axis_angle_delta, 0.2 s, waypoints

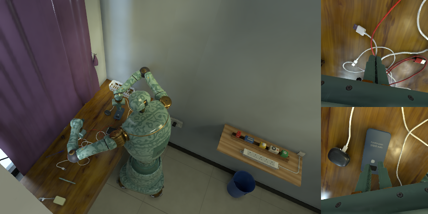R 445 -57 352, 0 -1 -100, -58 -81 0, 16. L 445 356 314, 0 -1 -100, -96 -30 0, 2. Base. Camera -570 743 2120, 35 -50 -80, -71 -69 12

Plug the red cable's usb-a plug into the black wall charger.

right position: 0.0 0.0 0.0
left position: 0.2 1.4 2.2; rotation: -0.01 0.02 -1.00 1.5; gripper: 0.3
base: 0.0 0.0 0.0
